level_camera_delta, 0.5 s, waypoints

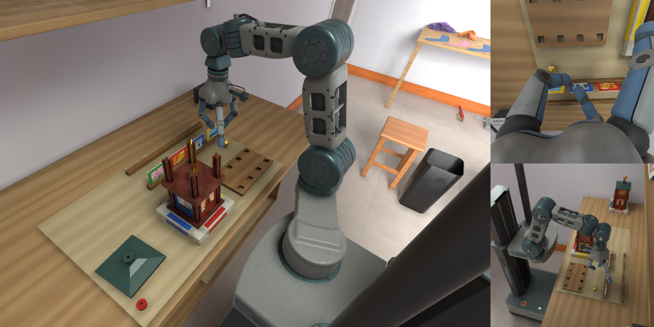R -52 499 711, 0 100 -1, -99 0 -16, 16, tips 0 -18 158, 120 0 141, 0 18 158, -119 0 142. Base. Camera 655, 5 68 73, 100 -8 0

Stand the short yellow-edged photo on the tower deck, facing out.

R489545593500571500499t500500500i506500494m500500500r491500493 B500500500
